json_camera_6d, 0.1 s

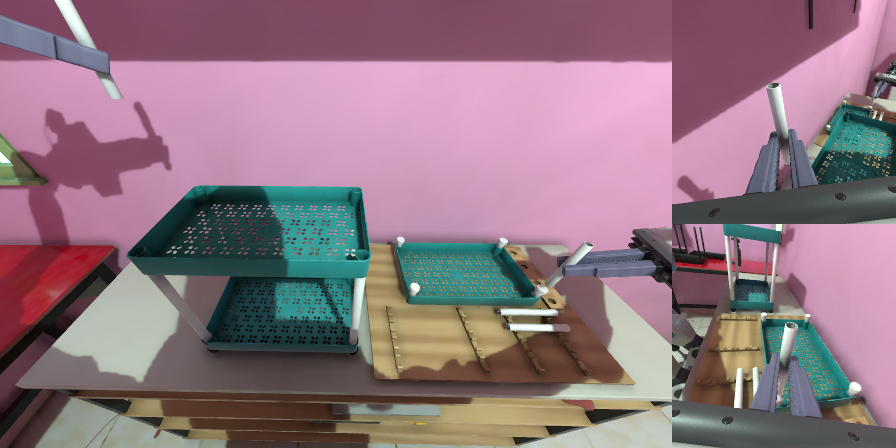R 484 88 468, -87 17 46, 27 -62 74, 13. L -317 -217 297, 71 -4 71, 63 49 -60, 13. Base. Head 0 40. Camera 518, 0 -77 -64
{"right": {"position": [0.484, 0.088, 0.468], "rotation": [-0.411, -0.768, -0.491, 0.273, -0.618, 0.737], "gripper": 0.013}, "left": {"position": [-0.317, -0.217, 0.297], "rotation": [0.324, -0.869, -0.374, 0.629, 0.493, -0.601], "gripper": 0.013}, "base": [0.000, 0.000, 0.000], "head": [0.001, 0.691]}

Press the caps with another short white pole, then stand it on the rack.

{"right": {"position": [0.484, 0.093, 0.473], "rotation": [-0.404, -0.770, -0.493, 0.274, -0.617, 0.738], "gripper": 0.000}, "left": {"position": [-0.317, -0.217, 0.296], "rotation": [0.324, -0.869, -0.374, 0.629, 0.493, -0.601], "gripper": 0.000}, "base": [0.000, 0.000, 0.000], "head": [0.001, 0.691]}
